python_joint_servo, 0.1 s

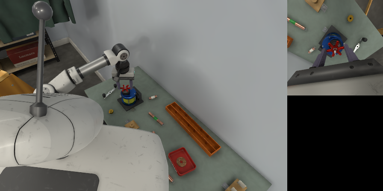R joints -55 104 75 106 72 100 121, 699 0 139, 0 0 -100, -8 100 0, 57. Torso joints 561. Camera 28 -186 826, 67 8 -74, 11 -99 -1
arm.servo_j([-0.965, 1.812, 1.303, 1.849, 1.260, 1.750, 2.114])
arm.gripper.move(0.057)
torso.move(0.561)

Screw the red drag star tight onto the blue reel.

arm.servo_j([-0.964, 1.815, 1.311, 1.849, 1.265, 1.747, 2.578])
arm.gripper.move(0.044)
torso.move(0.562)
